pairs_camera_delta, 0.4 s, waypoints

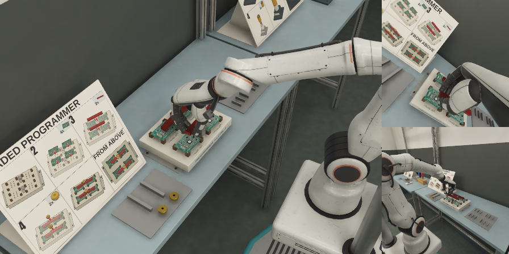R -2 4 1416, 1 68 73, -82 -41 39, 13, tips 21 48 177, 33 82 178, 9 83 178, -14 61 79, -31 59 72. Base. Camera 1121, 0 -70 -71

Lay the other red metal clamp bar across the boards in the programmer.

position x=+0 y=+2 z=+2 rotation rx=+0.4 ry=+0.2 rz=+0.0 grip=-12 thumb thumb_x=+2 thumb_y=+16 thumb_z=-5 index index_x=-2 index_y=-9 index_z=-3 middle middle_x=+0 middle_y=-8 middle_z=-4 ring ring_x=+0 ring_y=+0 ring_z=+0 little little_x=+1 little_y=+0 little_z=+0 | base forward=+0 left=+0 turn_left=+0.0
